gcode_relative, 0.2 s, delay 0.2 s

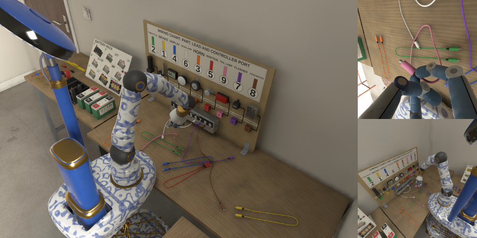R 424 38 177, 5 47 -88, -46 -77 -43, 14, tips 0 28 102, 9 0 133, -9 0 133. Base. Camera -415 -755 1236, 56 50 -66, 67 -74 1

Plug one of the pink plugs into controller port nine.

G91 G1 X28.1 Y-26.7 Z-22.2 A0.3 B0.9 C-14.9 S0.1
